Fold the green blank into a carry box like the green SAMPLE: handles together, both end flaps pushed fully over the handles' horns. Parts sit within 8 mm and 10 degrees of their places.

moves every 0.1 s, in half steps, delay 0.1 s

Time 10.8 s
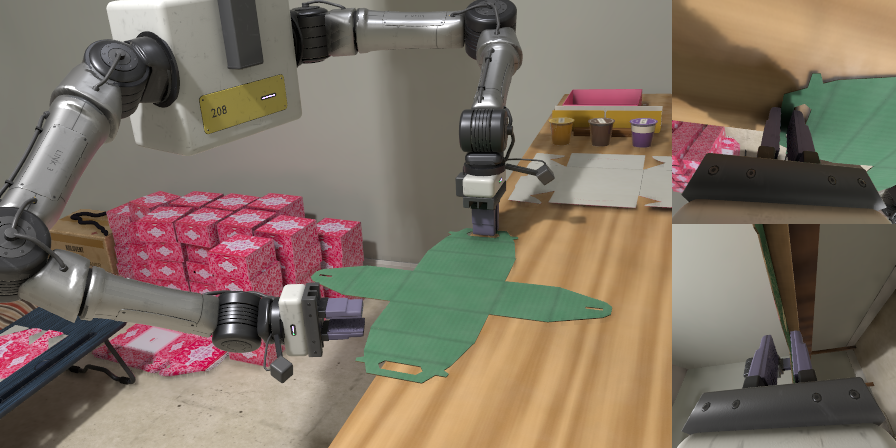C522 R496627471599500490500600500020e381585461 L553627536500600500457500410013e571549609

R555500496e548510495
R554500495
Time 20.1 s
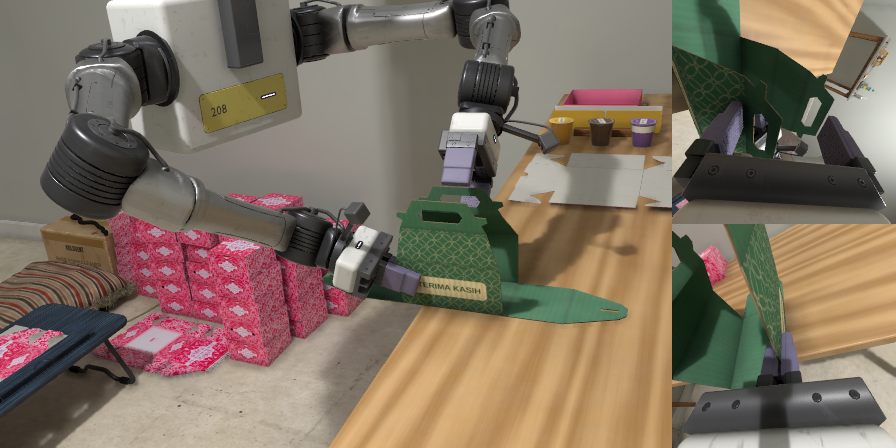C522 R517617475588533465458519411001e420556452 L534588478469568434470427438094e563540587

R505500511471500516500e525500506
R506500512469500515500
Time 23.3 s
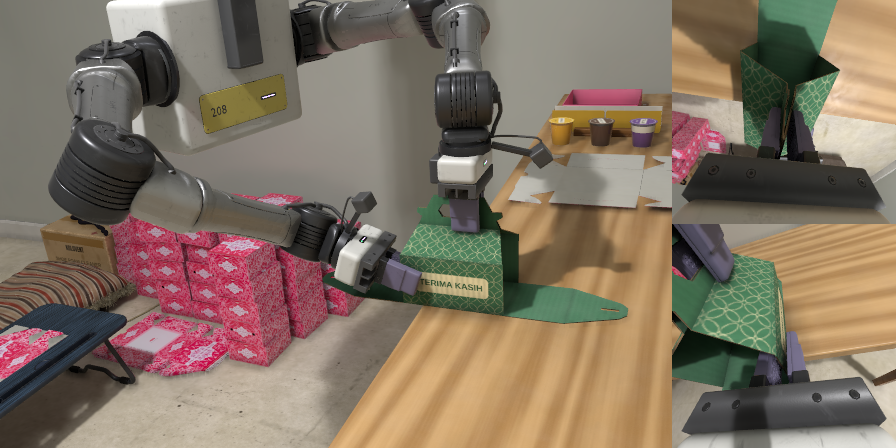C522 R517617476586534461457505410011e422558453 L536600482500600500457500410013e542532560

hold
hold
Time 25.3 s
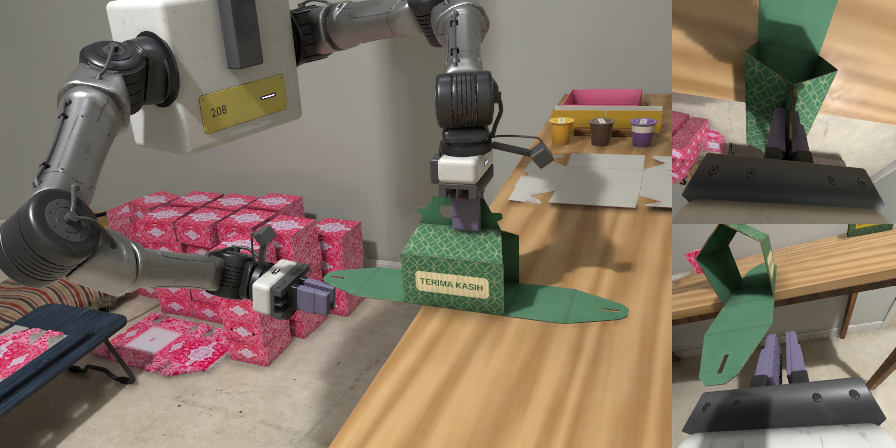C522 R483631489590511457457500410009e398581457 L536600482500600500457500410003e542532560

R510542554495500489500
R527510562498500493500 L499504502
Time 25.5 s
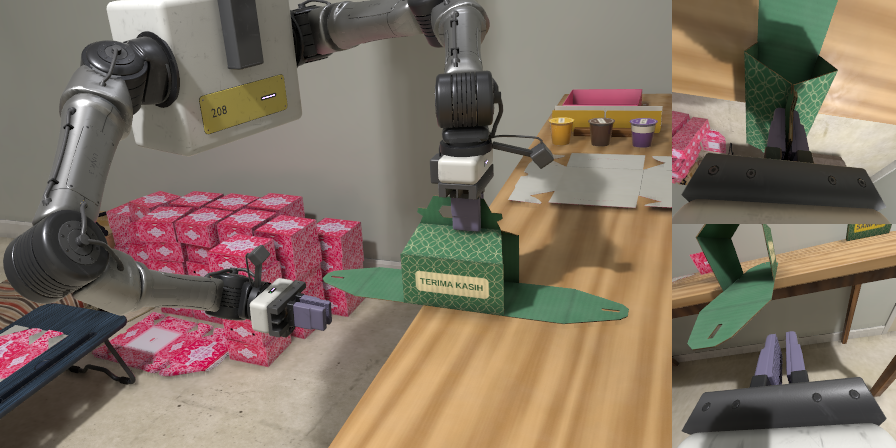C522 R482638493590505457457499410009e398589461 L536600481500600500457500410003e542532560

R531482560498500496500
R521450543500500500500
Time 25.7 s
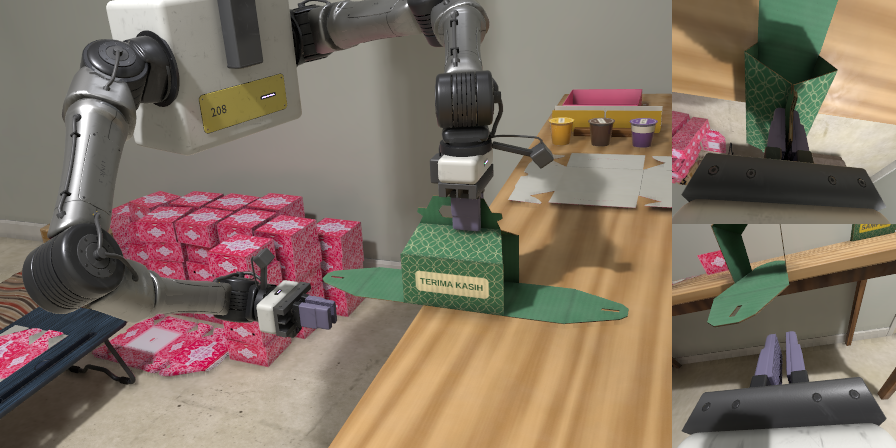C522 R483640498590502457457500410009e402595464 L536600482500600500457500410003e542532560

R509426521504500505500e511476485
R509414501506500512500e506456472
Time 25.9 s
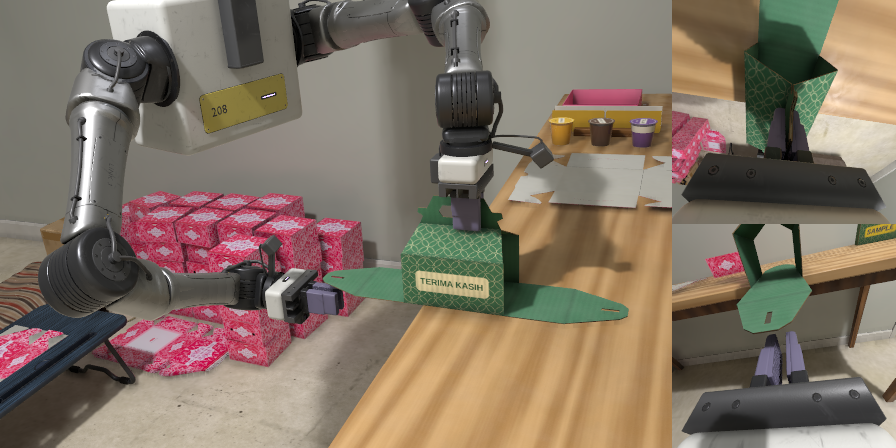C522 R487635505590501457457500410009e404596465 L536600482500600500457500410003e542532560

R516412492508500516500e505448469
R527416487509500519500e511444471
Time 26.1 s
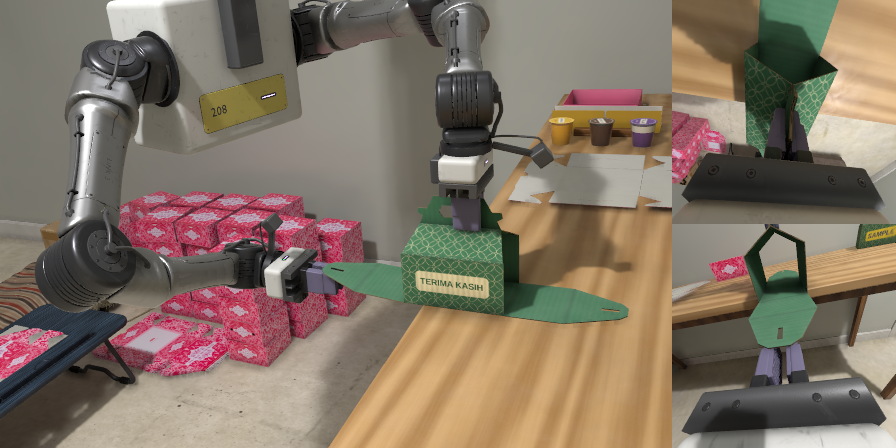C522 R487626505590505457456500410009e405592462 L536600482500600500457500410003e542532560

R536420484509500519500e520440473
R547428480509500519500
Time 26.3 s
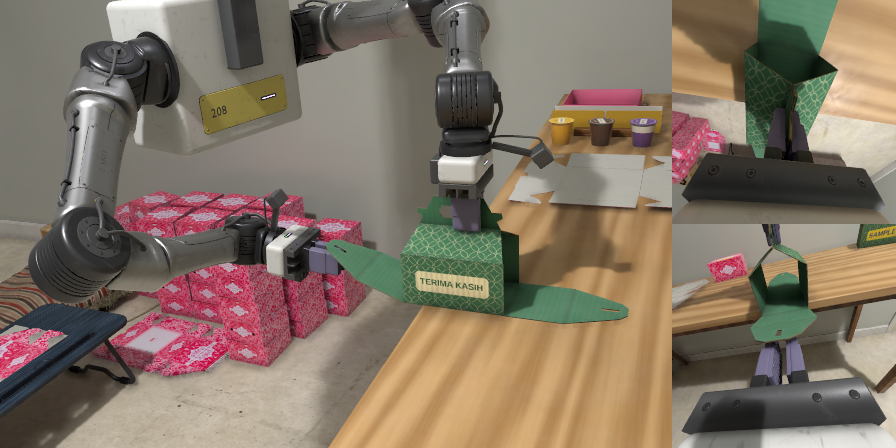C522 R490617504589513457456500410009e406586459 L536600482500600500457500410003e542532560

R556436474509500519500
R564446470510500517500
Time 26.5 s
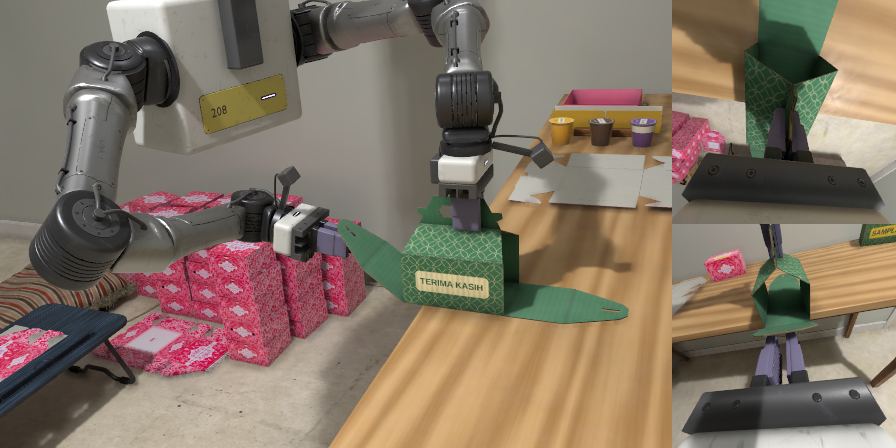C522 R493611502588518457456500410009e409580457 L536600482500600500457500410003e542532560

R569456466508500516500
R566470467507500515500
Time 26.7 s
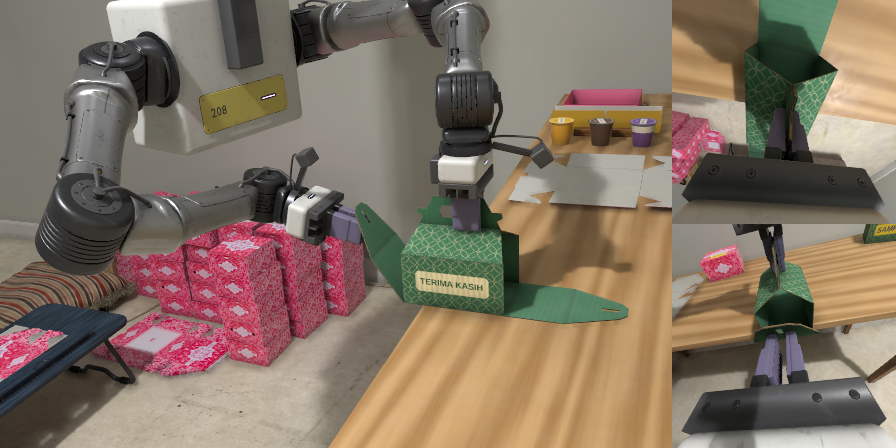C522 R501604499587527458456500410009e412574455 L536600482500600500457500410003e542532560

R560482472506500512500e536456494
R545492479504500508500e528470498
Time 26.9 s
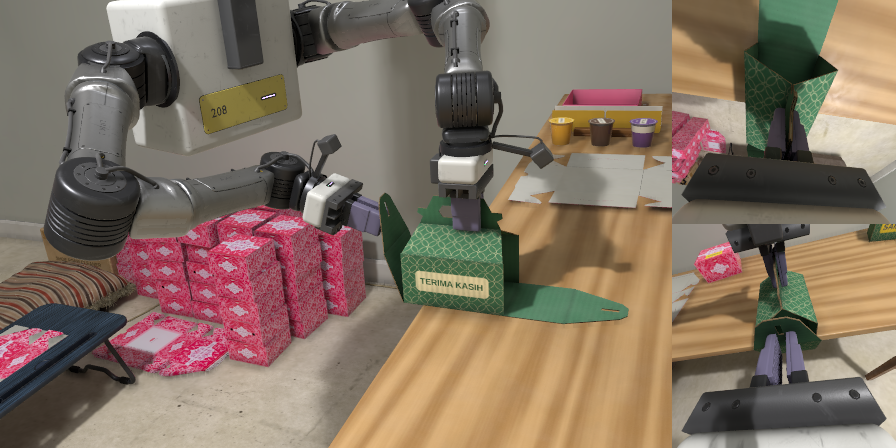C522 R507601496585531459457500410009e416569454 L536600482500600500457500410003e542532560

R531496485504500505500
R515500493
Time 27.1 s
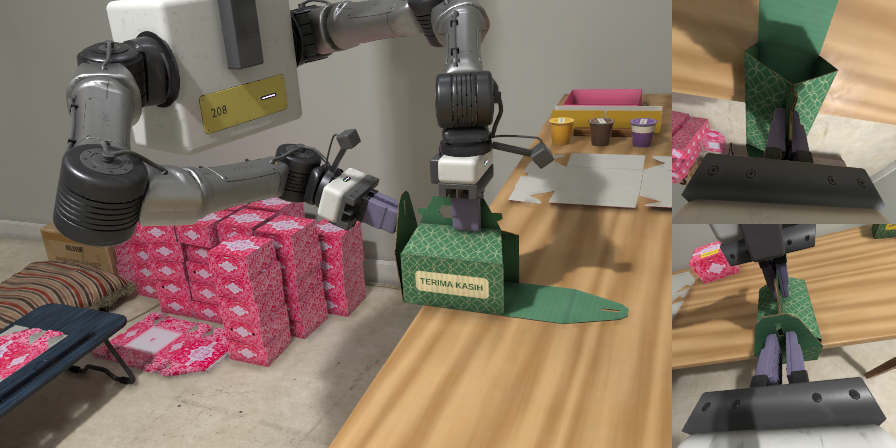C522 R514599493584536459456500410009e420565454 L536600482500600500457500410003e542532560

hold
hold
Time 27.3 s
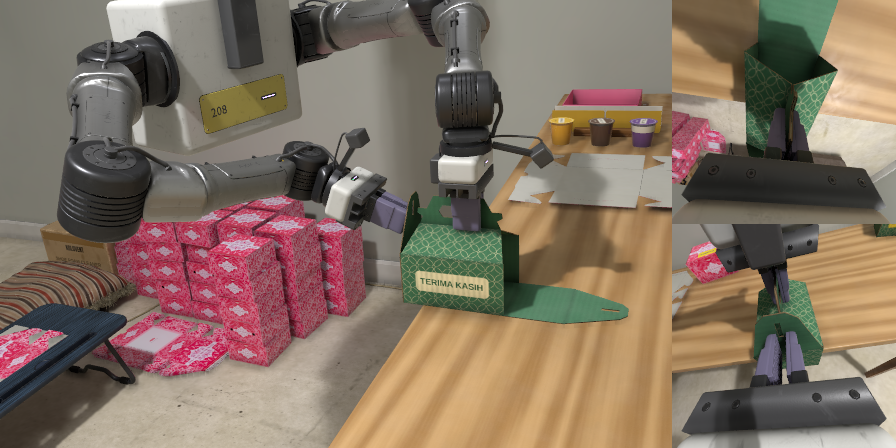C522 R516599492583538460456500410009e421564454 L536600482500600500457500410003e542532560

hold
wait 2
R497502500
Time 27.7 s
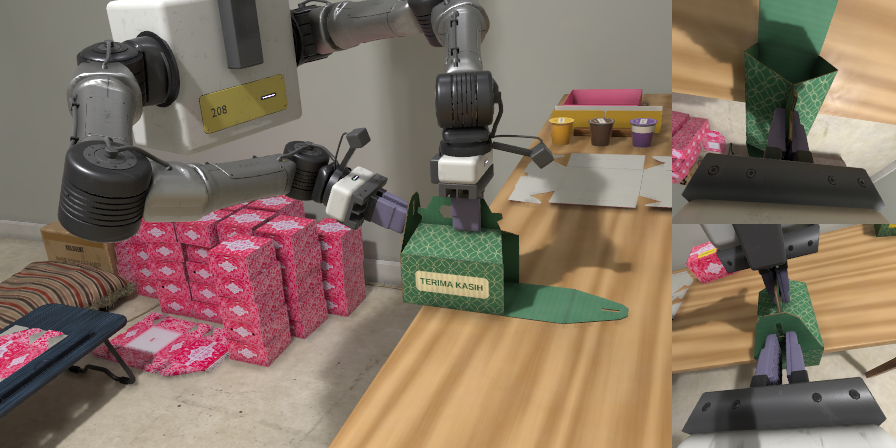C522 R516599492584537460456500410009e421564454 L536600482500600500457500410003e542532560

hold
hold
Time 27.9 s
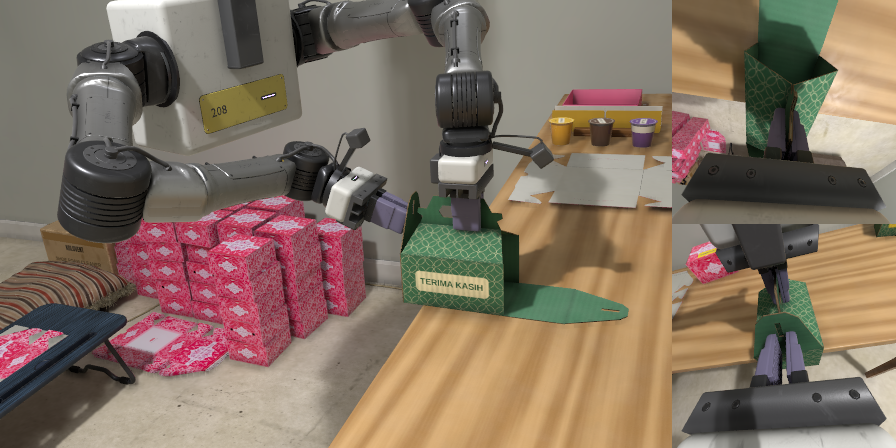C522 R516599492584537460456500410009e421564454 L536600482500600500457500410003e542532560

R500500500
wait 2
R506500499500500503500 L499504502
R511498498
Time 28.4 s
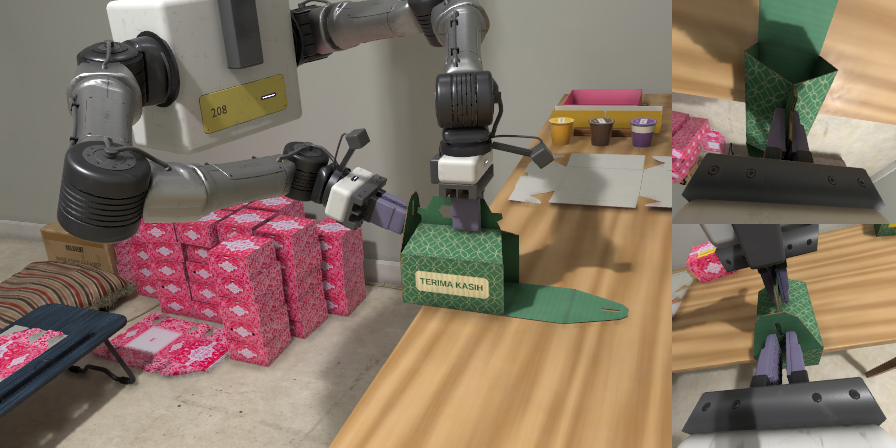C522 R516599492583538460456500410009e420564454 L536600482500600500457500410003e542532560

R515500496502500504500
R516504495502500507500 L499504502
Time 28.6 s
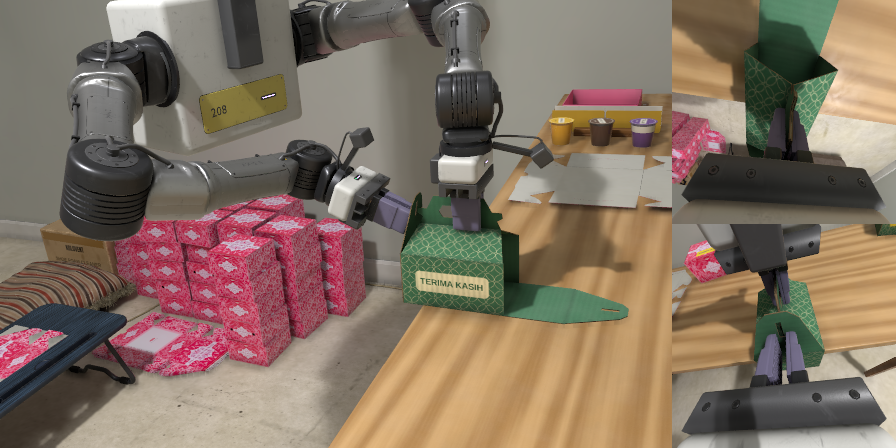C522 R517599491583539460456500410009e421564454 L536600482500600500457500410003e542532560

R515506493502500507500
R514506495 L499504502
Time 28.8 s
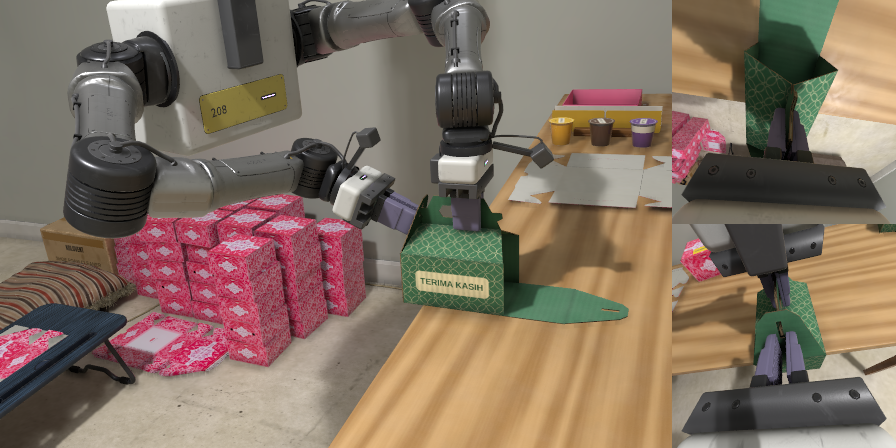C522 R518599491582541460456500410009e423563454 L536600482500600500457500410003e542532560

hold
hold
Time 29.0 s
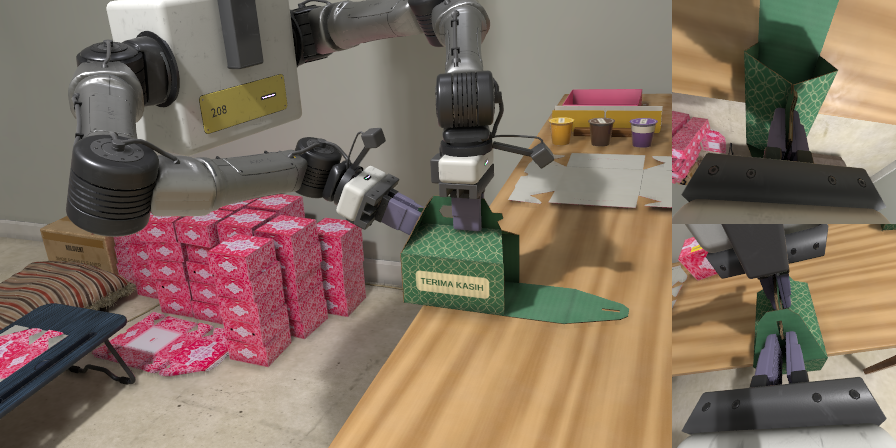C522 R520600490582542460457500410009e423563454 L536600482500600500457500410003e542532560

hold
R479502509
R456502520 L497502500500502500500
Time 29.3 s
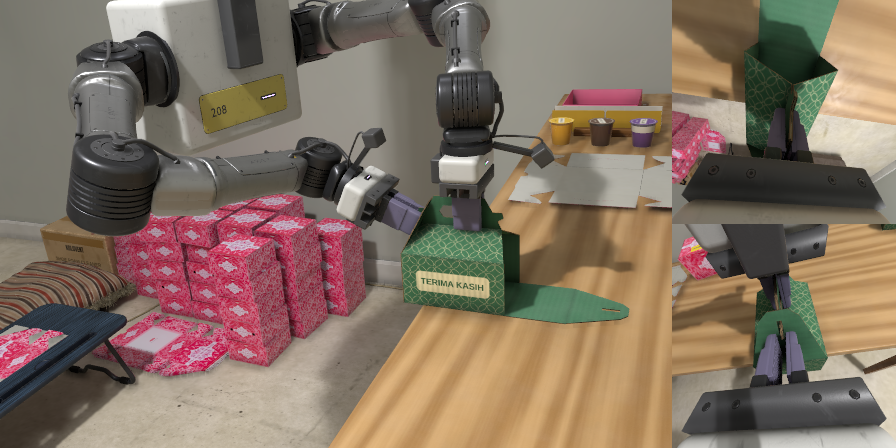C522 R520600490582542460457500410009e424563454 L536600482500600500457500410003e542532560

R444506526 L497496500500512500500
R448510527500500497500 L499490502500530500500
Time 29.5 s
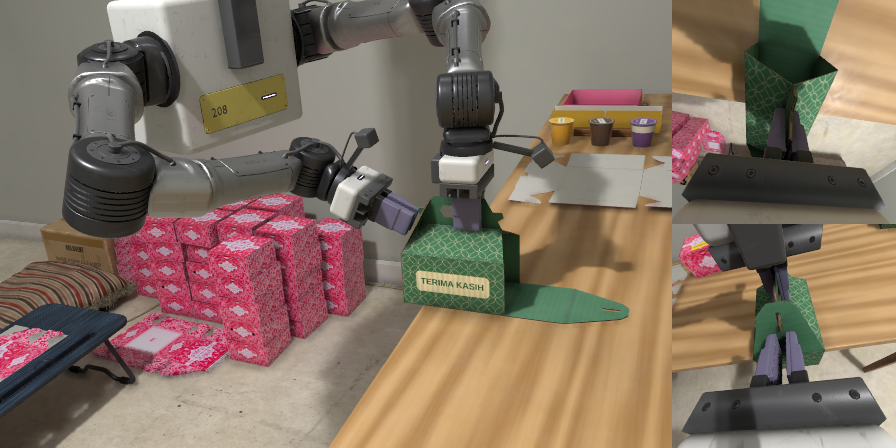C522 R517600491582542460456500410009e421563454 L536600482500600500457500410003e542532560

R457520521498500493500 L503486500500560500500
R461530519494500488500 L504488498500586500500e501502498
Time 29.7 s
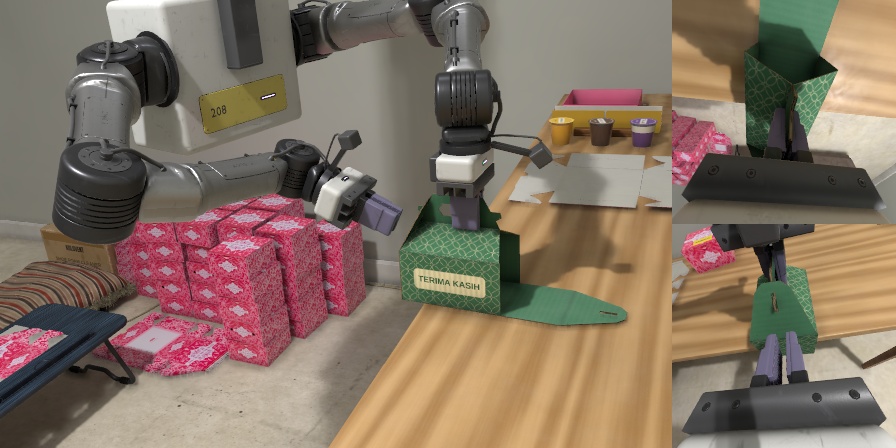C522 R510601495582542460456500410009e419565454 L536599482500600500448500415003e542532561

R463540517492500484500 L502494497500598500500e500504500
R463544517492500484500 L501498498500602500500
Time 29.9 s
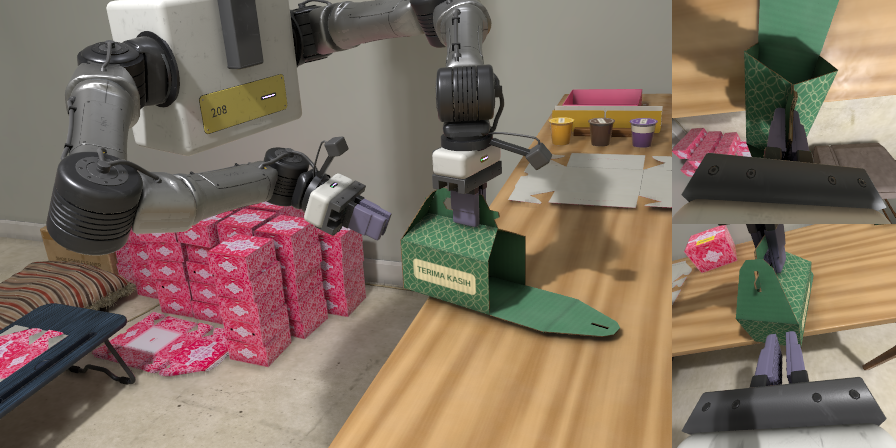C522 R506604497583538460456500410009e416569454 L537598482500600500425500433003e543532561

R465548514493500485500 L503500500500602500500
R471548513492500484500 L504498498498602499500e503508500
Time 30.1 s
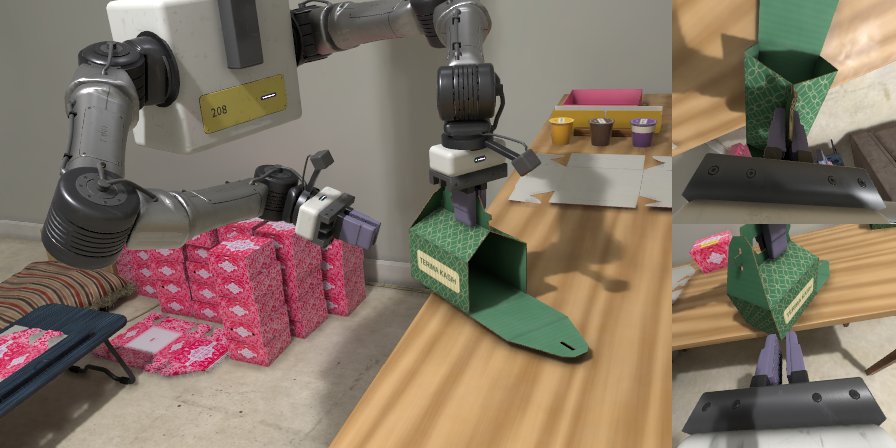C522 R502608498585531459456500410009e413574455 L537598482500600500407500464003e543533561

R475552511492500484500 L504500498498604499500
R480554510493500485500e488540516 L504500498501604498500
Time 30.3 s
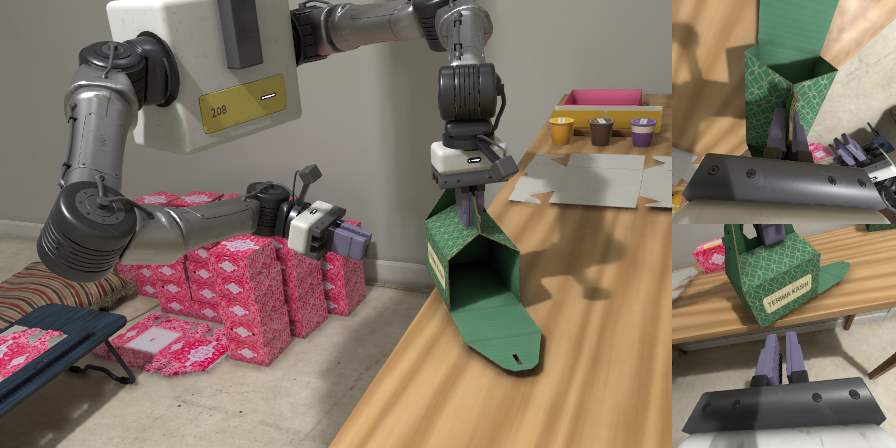C522 R499612499587527458456500410009e411579457 L537598482499600500400499491003e543534561

R488556506493500485500e495536516 L504502498501604498500
R496558502492500487500 L502500497500604500500
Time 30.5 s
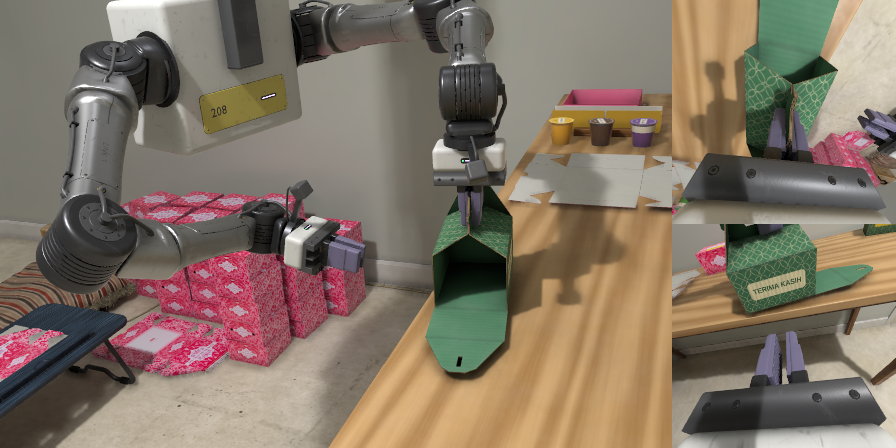C522 R497617500588521457456500410009e409584459 L537598481500600500404500528003e544535561

R497562500494500488500 L502500497500602500500
R499560502494500488500 L503500500500602500500e502508501
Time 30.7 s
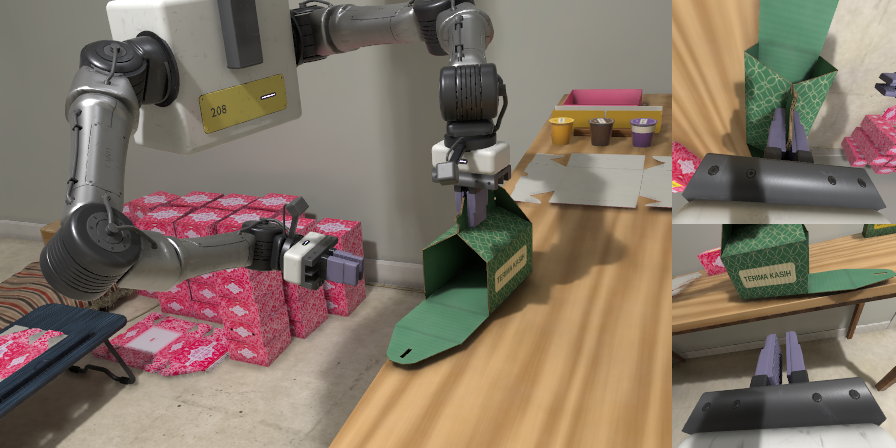C522 R496625501589514457456500410009e409588461 L538598481500600500427500568003e544537561

R499558502494500488500 L501500498500604500500
R500554500494500488500 L502498497500602500500e499502502
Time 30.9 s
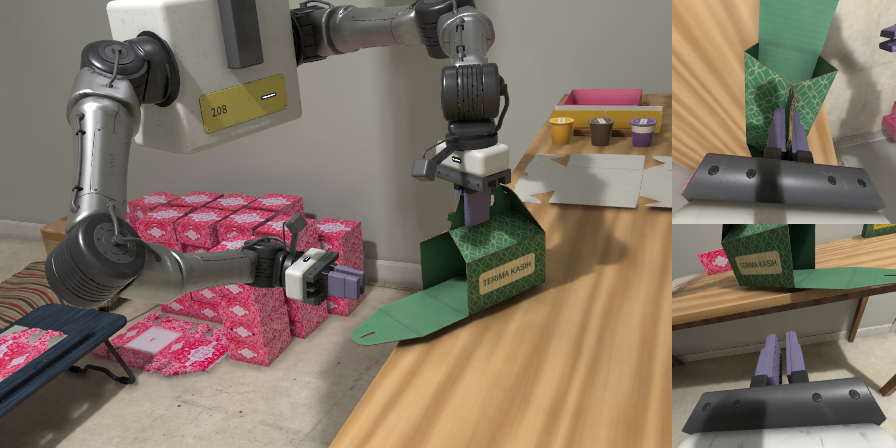C522 R496631501590509457456500410009e409592463 L538598481500600500455500589003e544538561

R498548499495500489500 L504500498500594500500
R498538499496500492500 L504500498498586499500
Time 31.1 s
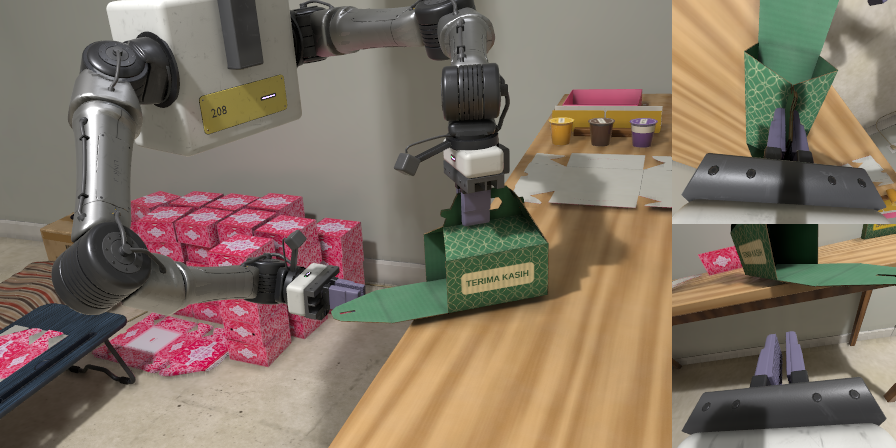C522 R496637501590504456456500410009e410596465 L538598481500600500490500600003e544538561

R500522500 L503500500500568500500
L500500500500548500500
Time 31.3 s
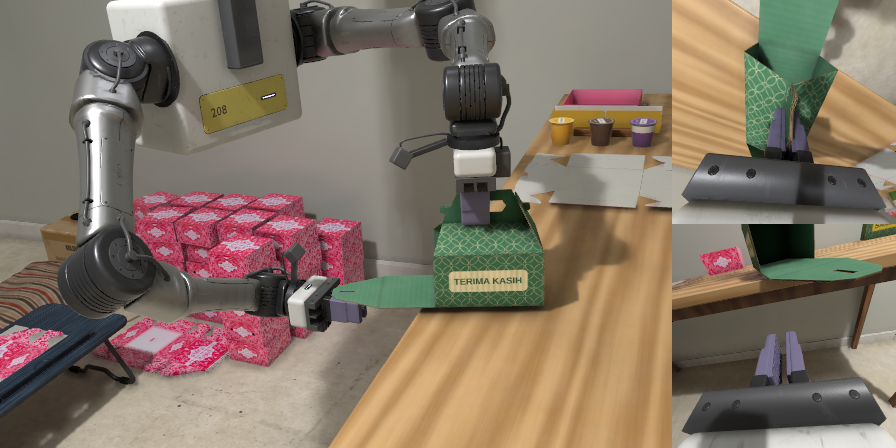C522 R495641501590500456456500410009e410598467 L539598480500600500522500598003e544539561

L500500497500526500500
hold
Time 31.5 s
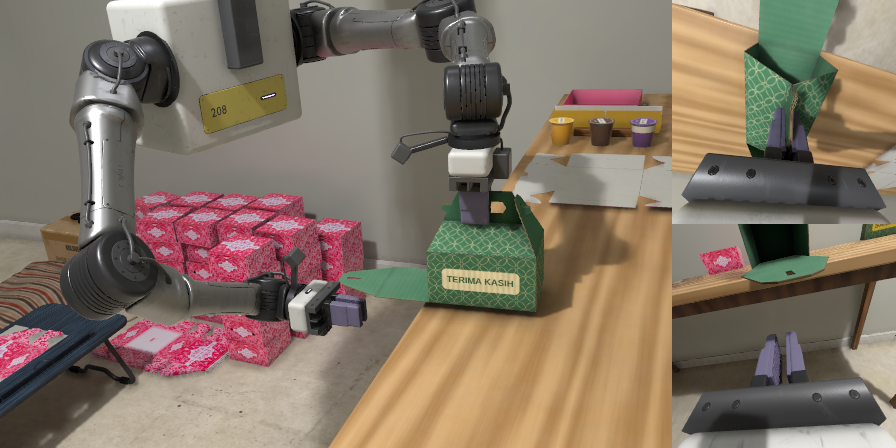C522 R496642501590500456456500410009e410599468 L539598481500600500539500592003e544540561

L500500500
L499500502500500500500
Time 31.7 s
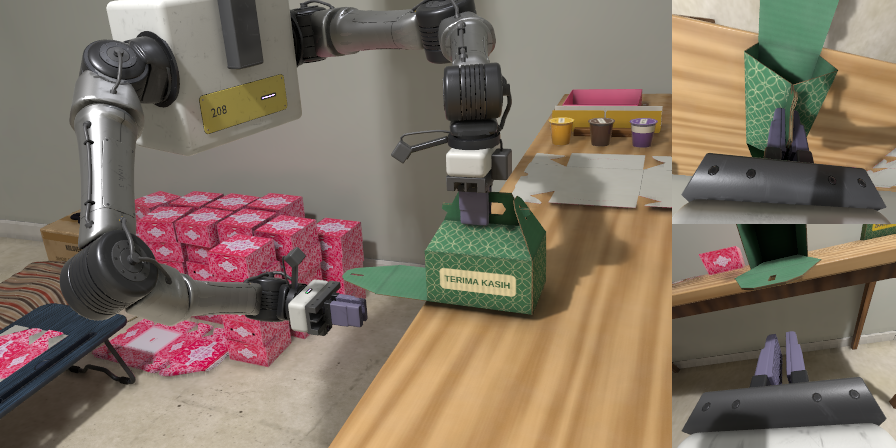C522 R496642501590500456456500410009e410599468 L539598480500600500543500590003e544540561

L502500501
hold
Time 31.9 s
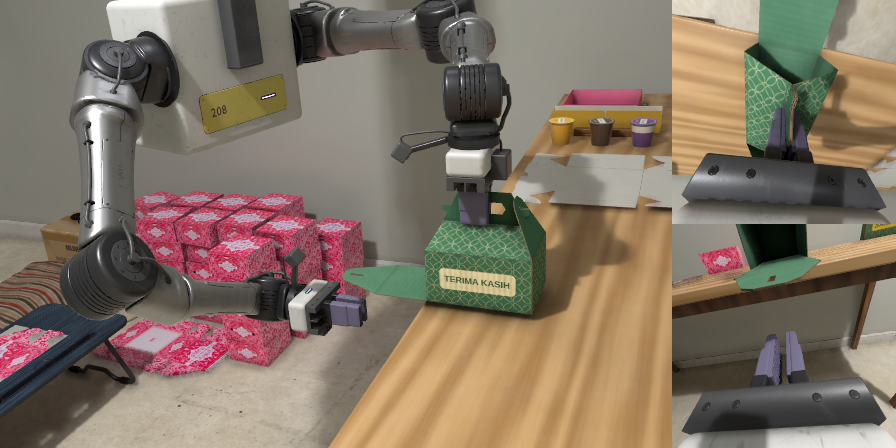C522 R496642501590500456456500410009e410599467 L539598480500600500543500590003e544540561

hold
hold
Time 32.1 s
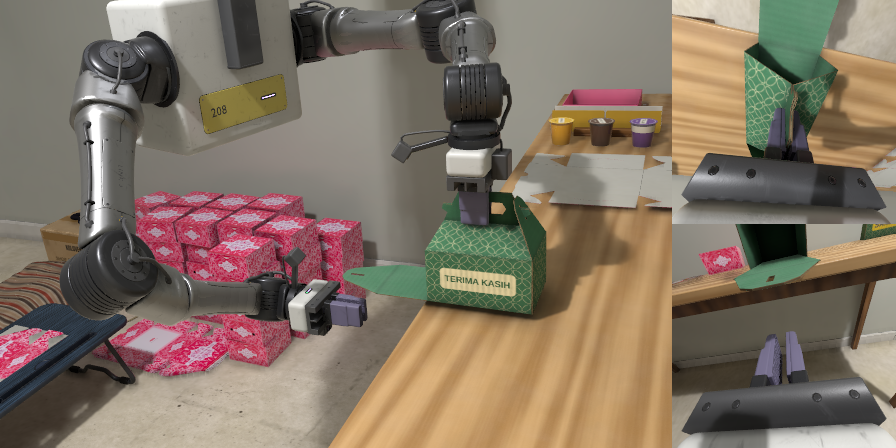C522 R496642501590500456456500410009e410599467 L539598480500600500543500590003e544540561

hold
R501500498
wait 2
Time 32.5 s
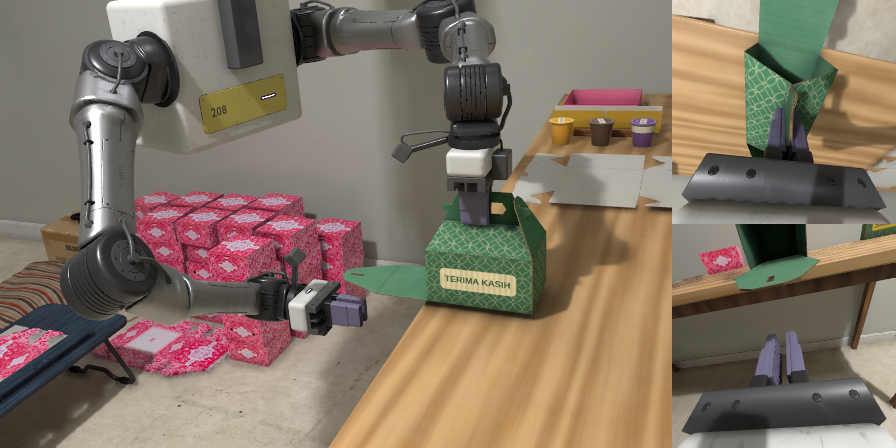C522 R496642501590500456456500410009e410599467 L539598480500600500543500590003e544540561

hold
R500482500e503488492 L500508500e498496499
R500460500 L500516500
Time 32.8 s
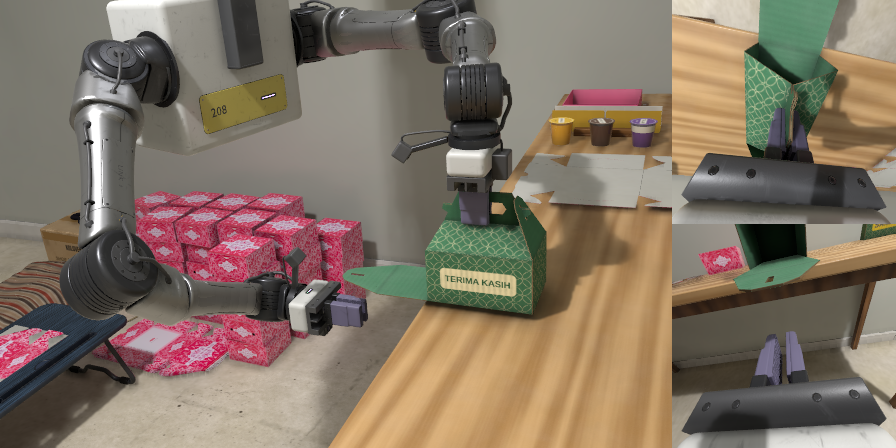C522 R496642501590500456456500410009e410599467 L539598480500600500543500590003e544540561

R501438498502500504500 L498516499
R502424497504500508500 L498512499
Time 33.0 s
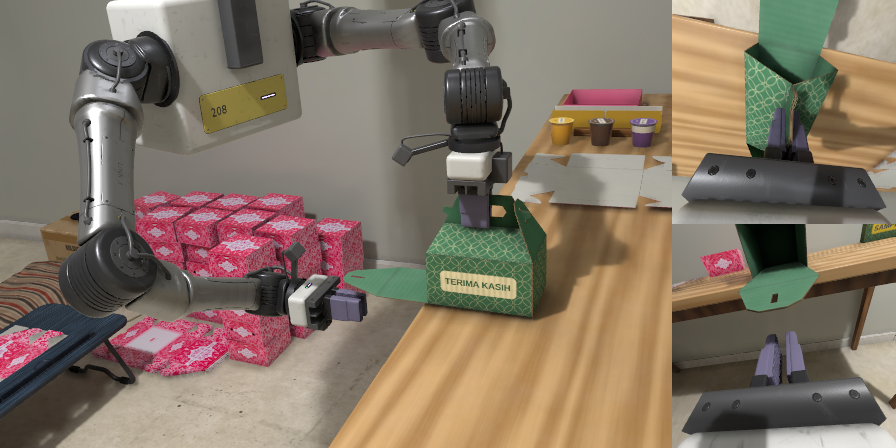C522 R496638501590500456456500410009e410597466 L539599480500600500543500590003e544540561

R508416496505500511500e497452470
R515418493508500513500e507446470
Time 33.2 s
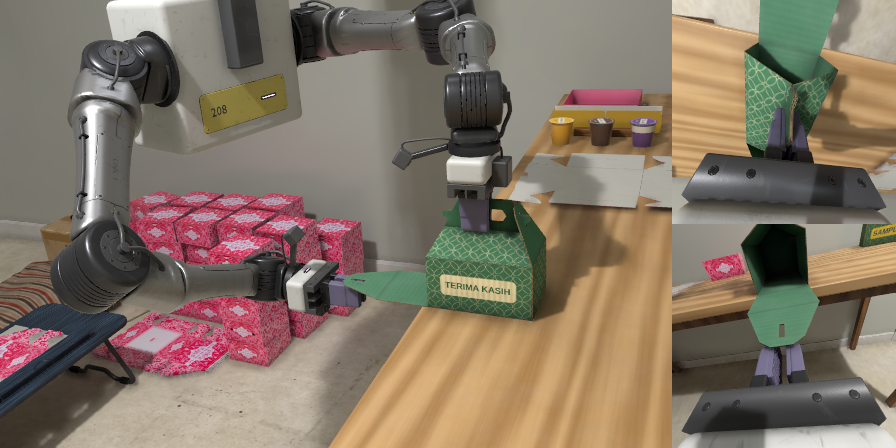C522 R496631501590503456456500410009e409593463 L539600480500600500543500590003e544541561

R525420489508500516500
R533424485509500519500
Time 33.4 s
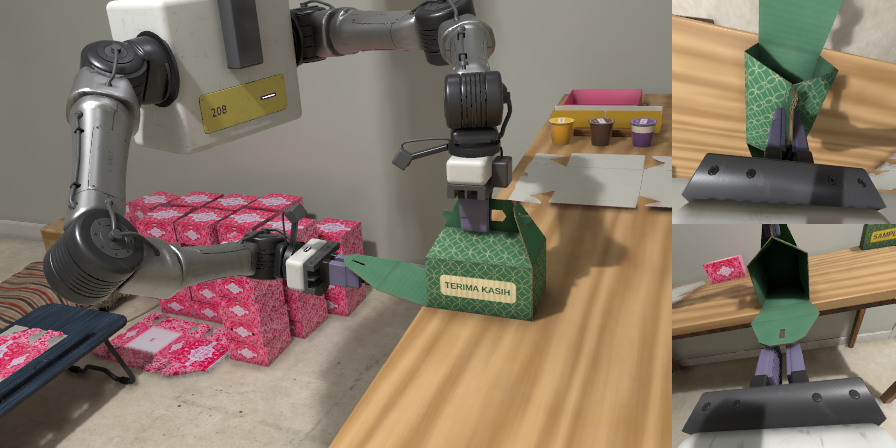C522 R497622500590509456456500410009e410588460 L539600480500600500543500590003e543541561

R541432481509500519500
R549438477508500516500
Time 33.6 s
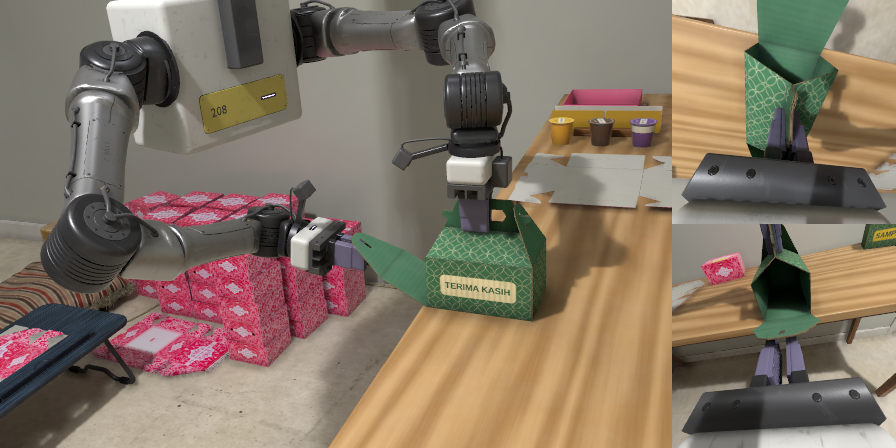C522 R500616499589514457456500410009e411582458 L539600480500600500543500590003e543541561

R557446473508500516500e536438484
R564456470508500516500e541438488
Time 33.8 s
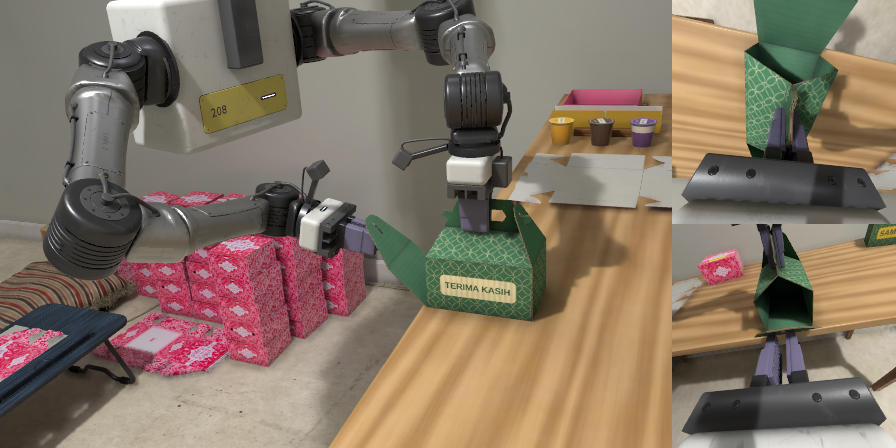C522 R506607496588523457456500410009e414576456 L539600480500600500543500590003e543541561

R565466468508500516500
R563478472508500513500
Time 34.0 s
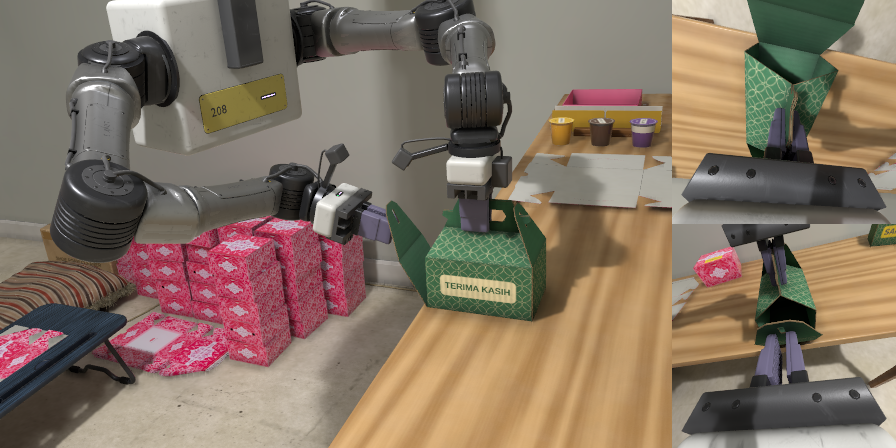C522 R512603493586529458456500410009e418569455 L539600480500600500543500590003e543541561

R553486475506500509500
R541494481502500507500
